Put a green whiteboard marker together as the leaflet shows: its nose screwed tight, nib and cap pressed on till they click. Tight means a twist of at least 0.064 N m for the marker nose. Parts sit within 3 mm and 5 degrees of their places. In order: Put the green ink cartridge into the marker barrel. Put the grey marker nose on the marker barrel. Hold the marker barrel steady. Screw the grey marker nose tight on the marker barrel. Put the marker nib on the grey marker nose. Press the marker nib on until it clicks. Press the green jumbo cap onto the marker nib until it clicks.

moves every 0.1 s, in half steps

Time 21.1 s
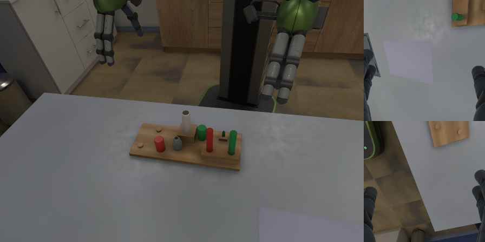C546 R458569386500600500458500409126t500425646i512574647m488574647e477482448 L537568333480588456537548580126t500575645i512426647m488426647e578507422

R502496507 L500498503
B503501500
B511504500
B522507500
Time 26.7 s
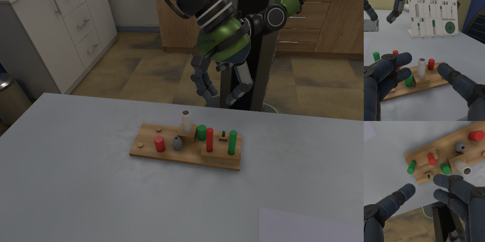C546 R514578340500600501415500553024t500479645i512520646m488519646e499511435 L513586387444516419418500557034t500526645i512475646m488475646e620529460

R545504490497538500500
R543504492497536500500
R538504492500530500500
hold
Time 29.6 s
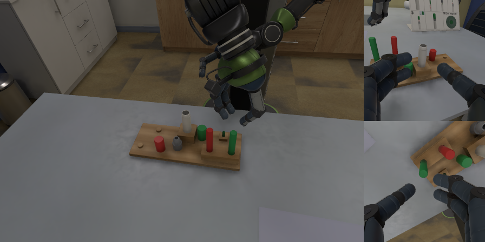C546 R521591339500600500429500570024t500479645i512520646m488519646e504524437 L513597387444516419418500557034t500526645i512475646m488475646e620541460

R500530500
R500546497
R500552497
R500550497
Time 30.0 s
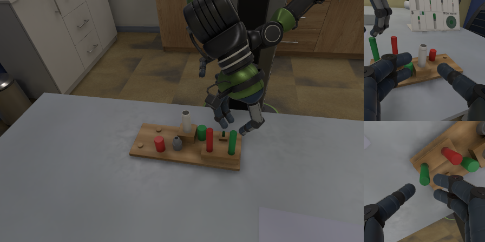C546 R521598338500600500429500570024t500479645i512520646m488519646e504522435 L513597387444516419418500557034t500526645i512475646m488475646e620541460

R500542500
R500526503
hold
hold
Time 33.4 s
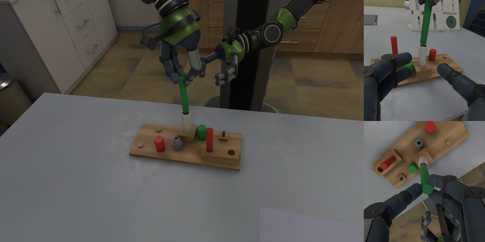C546 R494578359498600502429497570006t500490645i512513646m488512646e495534455 L513598387444516419418500557034t500526645i512475646m488475646e620541460

hold
hold
R502498501
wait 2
R503500500500500503500
R504504498503500505500
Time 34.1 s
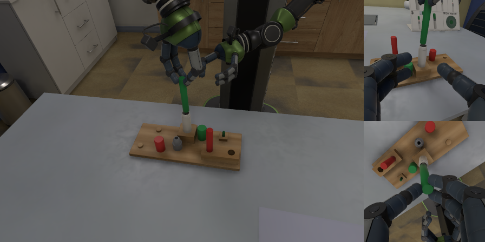C546 R494578358497600502429496570006t500490645i512513646m488512646e495534454 L512597387444516419418500557034t500526645i512475646m488475646e620541460

R507508498504500508500
R504510498503500505500
R502512501
R500512503
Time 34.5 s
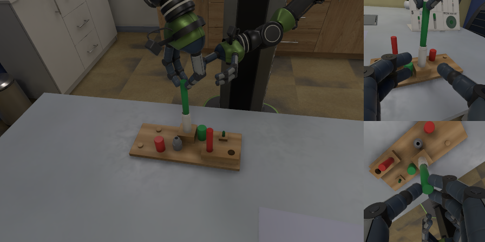C546 R495580358494600504429493570006t500490645i512513646m488512646e496534453 L513597387444516419418500557034t500526645i512475646m488475646e620541460

R500510503
hold
hold
hold
R500522503
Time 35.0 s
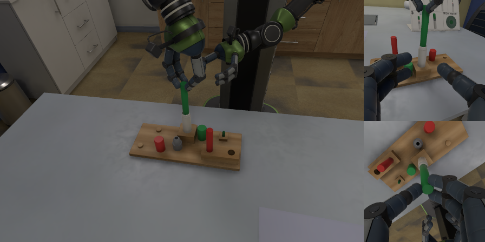C546 R495581358494600504429493570006t500490645i512513646m488512646e496534453 L512597387444516419418500557034t500526645i512475646m488475646e620541460

R500548503
R500572503
R499578502
R500576503
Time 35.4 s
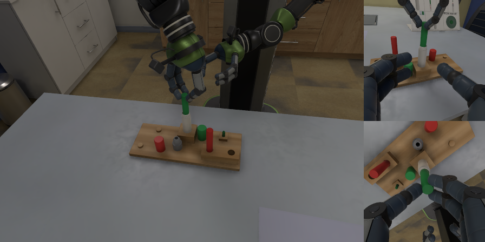C546 R495592358494600505429493570006t500490645i512513646m488512646e496534454 L512597387444516419418500557034t500526645i512475646m488475646e620541460

R500568503t500506498i500493497m500493497
R502546501
hold
hold
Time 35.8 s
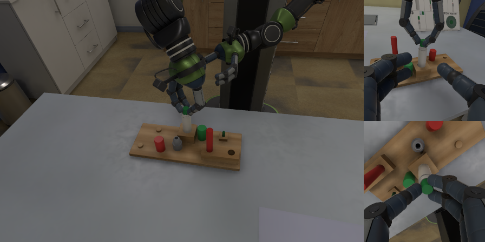C546 R495601358494600505429493570006t500489645i512513646m488511646e496534453 L512597387444516419418500557034t500526645i512475646m488475646e620541460

hold
hold
Rt500503499i500497499m500497499
Rt500501500i500499500m500499500
Rt500499500i500502500m500502500
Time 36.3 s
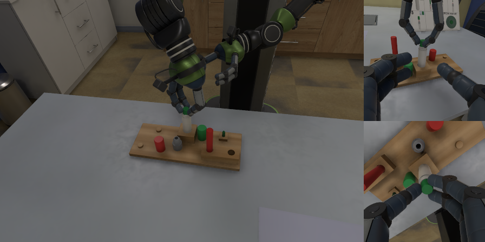C546 R495601358494600504429493570007t500488645i512513646m488512646e496534453 L513597387444516419418500557034t500526645i512475646m488475646e620541460

R500500503500496500500t500497500i500503500m500503500
R500498503500480500500t500496500i500504500m500504500
R502498504500456500500t500490500i500508500m500508500
R502498504500424500500t500488500i500510500m500510500
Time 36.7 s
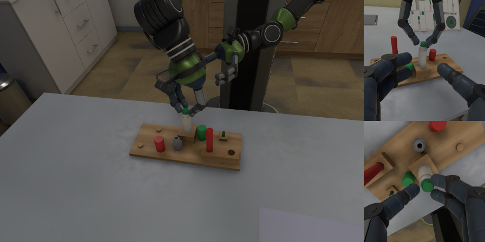C546 R495601358494600504422493562017t500483646i512518646m488517646e495533452 L513597387444516419418500557034t500526645i512475646m488475646e620541460

R501498506500398500500i500507500
R499498507500382500500
R499498507500378500500
R499498507500376500500
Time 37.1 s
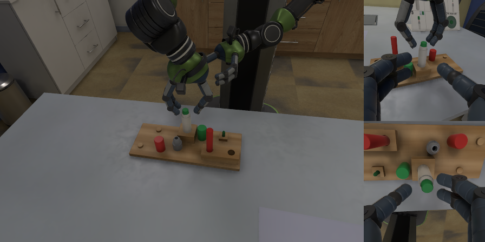C546 R494601359492600499400492503033t500474646i512525646m488524646e494529445 L512598387444516419418500557034t500526645i512475646m488475646e620541460

R499498507501376498500
R499496507501374498500
R498496506501374498500
R498496506502376501500
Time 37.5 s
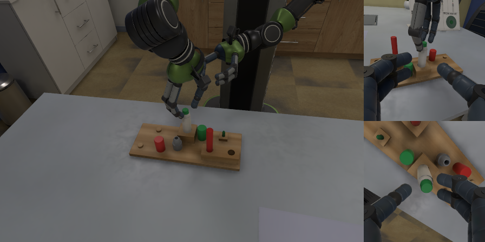C546 R494601360495600494425492434034t500474646i512525646m488524646e494522435 L512597387444516419418500557034t500526645i512475646m488475646e620541460

R499498504502376501500
R496498505502376501500
R496498505502374501500
R495496503502374501500
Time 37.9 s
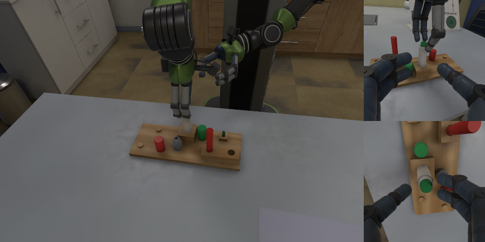C546 R493601360500600492489492401034t500474646i512525646m488524646e497517429 L513597387444516419418500557034t500526645i512475646m488475646e620541460

R496496502500374500500
R496498499500376500500
R497500500500376500500
R497498500500376503500
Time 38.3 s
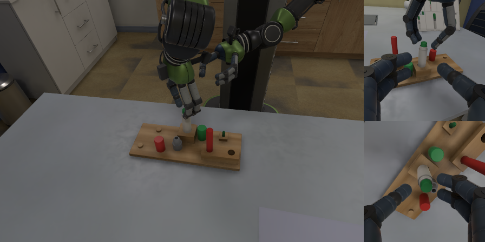C546 R493601359506600494559492420034t500474646i512525646m488524646e500519432 L513597387444516419418500557034t500526645i512475646m488475646e620541460

R496498499500374503500
R497498497499374502500
R497496497499384502500
R498484499496432505500
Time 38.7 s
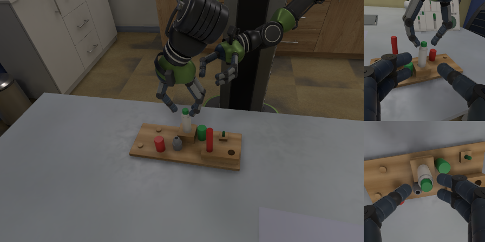C546 R492601359508600500598492481034t500474646i512525646m488524646e503526440 L513597387444516419418500557034t500526645i512475646m488475646e620541460

R497472497494486508500
R492468491491524511500
R486470483489540509500
R482480475489544509500
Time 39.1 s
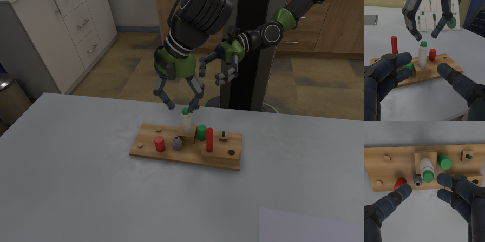C546 R491596357503600495598496481034t500474646i512525646m488524646e503527442 L513597387444516419418500557034t500526645i512475646m488475646e620541460

R478488471491546508500
R476496469492544509500
R478498471494542508500
R485498480495528506500
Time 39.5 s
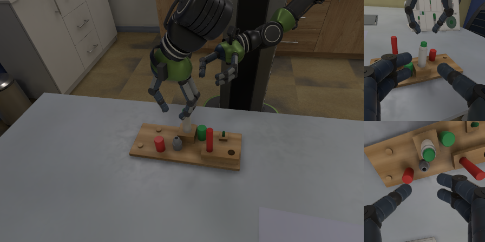C546 R487595351496599490590499456034t500474646i512525646m488524646e503521434 L512597387444516419418500557034t500526645i512475646m488475646e620541460

hold
hold
L500498503
hold
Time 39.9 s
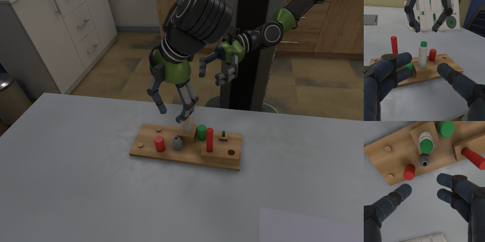C546 R486595350494599489587500451034t500474646i512525646m488524646e503519431 L513597387444516419418500557034t500526645i512475646m488475646e620541460

hold
R499502502
R499510502e500510497 Le505512504
R499520502e498522499 L500498503e510520506
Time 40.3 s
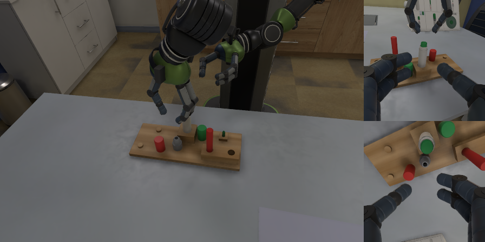C546 R486596350494599489587500451034t500474646i512525646m488524646e503519431 L513597387444516419418500557034t500526645i512475646m488475646e620541460

R500530503e500534500 L500498503e515530510
R500536503e498540499 L500496503e518534510
R500542503e498544499 Le518540510
R500546503e500546497 Le518542510
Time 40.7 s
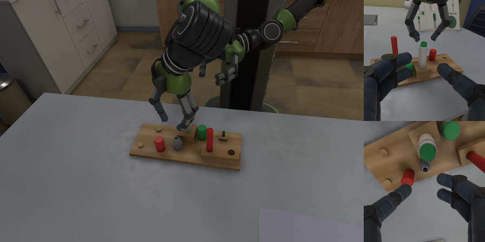C546 R486603350494599489587500451034t500474646i512525646m488524646e503526431 L513597387444516419418500557034t500526645i512475646m488475646e623547462

R500544503e500546497 Le517542511
R500542503e500542497 Le514540509
R499536502e500538497 Le512536507
R499530502e500530497 L500500503e509528505
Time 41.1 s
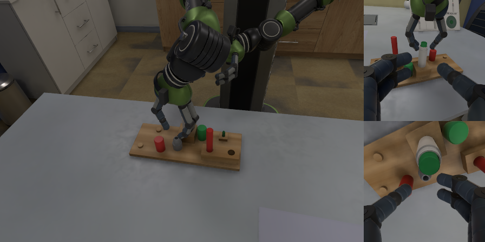C546 R486610350494599490587500451034t500474646i512525646m488524646e503534431 L513597387444516419418500557034t500526645i512475646m488475646e626554463

R499520502e500520497 Le505520504
hold
hold
R500500503
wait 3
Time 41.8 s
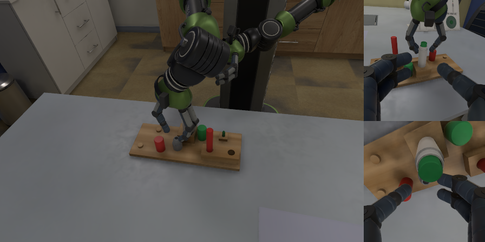C546 R486613350494599489587500451034t500474646i512525646m488524646e503536431 L513597387444516419418500557034t500526645i512475646m488475646e627556464

R503518503
R503538503500502500500
R503552503
R502552501
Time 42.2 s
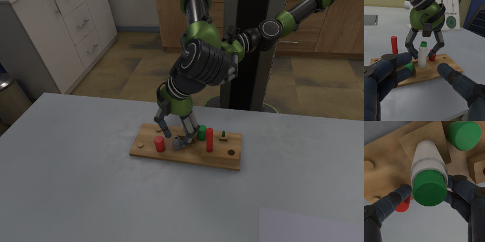C546 R486619350494599490587500450034t500474646i512525646m488524646e503534428 L513597387444516419418500557034t500526645i512475646m488475646e627556464

R500536503
R500518503
hold
hold
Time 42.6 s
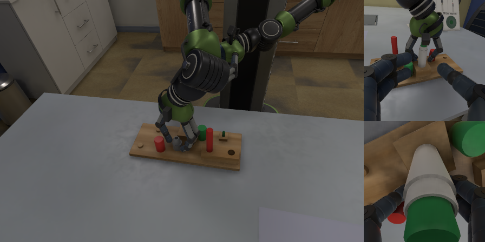C546 R486623350494599490587500450034t500474646i512525646m488524646e503530425 L513597387444516419418500557034t500526645i512475646m488475646e627556464

hold
Rt500504500i500496500m500496500
R500498503t500505500i500495500
Rt500505500m500496500
Rt500505500i500495500m500496500
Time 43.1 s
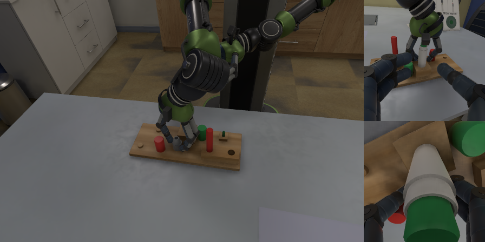C546 R486623350494599490587500450026t500478646i512521646m488521646e503530425 L513597387444516419418500557034t500526645i512475646m488475646e627556464

Rt500505500i500495500m500496500
Rt500505500i500495500m500496500
Rt500500499i500495500m500501500
Rt500503498i500498499m500498499
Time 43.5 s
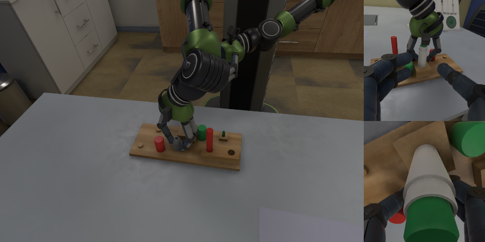C546 R486623350494599490587500450020t500481646i512517647m488519647e503530425 L513597387444516419418500557034t500526645i512475646m488475646e627556464

Rt500510497i500494498m500493498
Rt500516494i500491496m500489496
Rt500512496i500492497m500491497
Ri500491497
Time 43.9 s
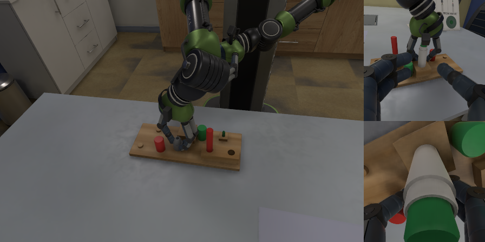C546 R486623350494599490587500450017t500484645i512516646m488519646e503530425 L513597387444516419418500557034t500526645i512475646m488475646e627556464

hold
Rm500490497
Ri500490496
Rt500511496
L499500502
R500494503t500512495m500489496e499498502
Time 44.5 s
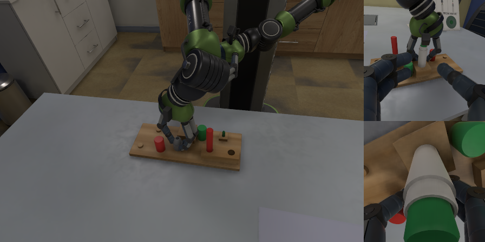C546 R486623350494599490587500450017t500484645i512516646m488519646e503530425 L513597387444516419418500557034t500526645i512475646m488475646e627556464

R500486503i500490496e499490502 Le494490498
R500476503e499478502 L500500503e491480495
R500466503t500513495i500489496m500488496e498466499 L500500503e487472494
R500460503e498458499 Le484464492
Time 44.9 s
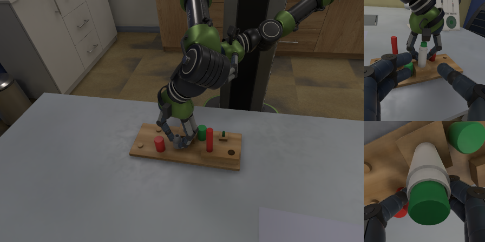C546 R487619350494599489587500450016t500484645i512516646m488518646e503528426 L513597387444516419418500557034t500526645i512475646m488475646e626553463

R500454503e498452499 Le481460489
R500452503e498448499 Le479458488
R499452504t500514495i500488496m500487496e500448497 Le479458488
R497454503e498452499 Le479460488
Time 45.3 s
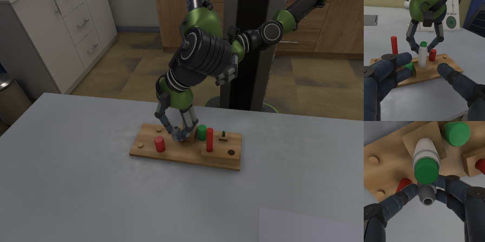C546 R487612350494599489587500450016t500484645i512516646m488518646e503520426 L513598387444515419418500557034t500526645i512475646m488475646e623547461

R499460502e498458499 Le481466489
R500466503e498466499 L500498503e484472492
R500476503e500476497 Le490480494
Re498484499
